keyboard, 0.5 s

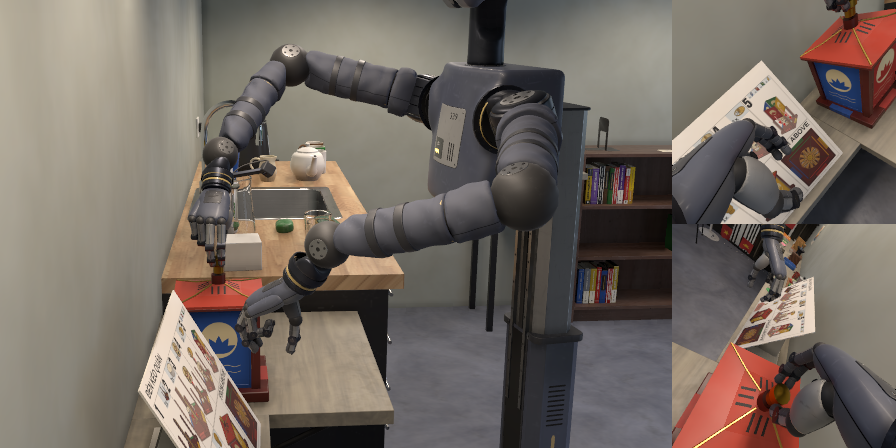R -226 465 1641, -1 100 -7, -5 -7 -100, 25, tips 13 27 124, 24 67 125, 6 67 125, -9 40 59, -21 39 53. L -98 531 1352, 3 99 13, 97 0 -26, 44, tips 15 -17 124, 23 -76 126, 6 -77 126, -10 -40 66, -22 -39 59. Base. Camera 735, 0 23 97, 100 -1 0

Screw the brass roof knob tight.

R> q3 z10 thumb 0 -4 0 index 0 3 0 middle 0 4 0 ring -1 1 5 little 0 0 5 L> x1
